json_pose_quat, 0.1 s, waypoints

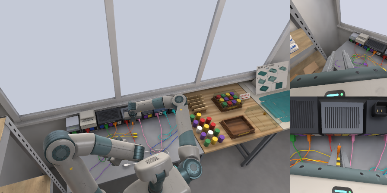R 682 -178 83, 20 -8 -98, -33 -94 1, 12. L 366 154 403, 64 51 -57, 62 -79 0, 30. Base. Camera -183 212 1348, 61 -35 -71, -47 -88 3
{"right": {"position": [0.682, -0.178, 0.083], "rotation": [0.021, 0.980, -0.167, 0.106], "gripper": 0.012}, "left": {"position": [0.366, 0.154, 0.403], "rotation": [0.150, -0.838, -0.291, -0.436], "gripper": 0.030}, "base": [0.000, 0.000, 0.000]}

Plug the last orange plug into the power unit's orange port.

{"right": {"position": [0.698, -0.179, 0.065], "rotation": [0.011, 0.989, -0.099, 0.111], "gripper": 0.000}, "left": {"rotation": [0.149, -0.838, -0.292, -0.437]}, "base": [0.000, -0.001, 0.000]}
